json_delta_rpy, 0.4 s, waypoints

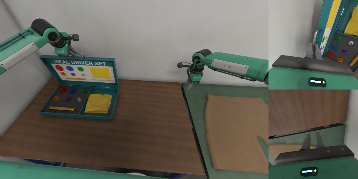R 684 -290 151, 0 0 -100, 100 -2 0, 20. L 721 418 327, 58 2 -81, -81 0 -58, 8. Base. Head 5 47. Camera 135 8 683, 68 6 -74, 9 -100 0

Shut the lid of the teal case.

{"right": {"position": {"x": 0.5, "y": 0.4, "z": -0.2}}, "left": {"position": {"x": -101.5, "y": -2.3, "z": -22.5}, "rotation": {"roll": -0.4, "pitch": 0.7, "yaw": 0.1}, "grip": 0.00}, "base": {"forward": -0.1, "left": 0.1, "turn_left": 0.0}, "head": {"pan": 0.1, "tilt": 0.0}}
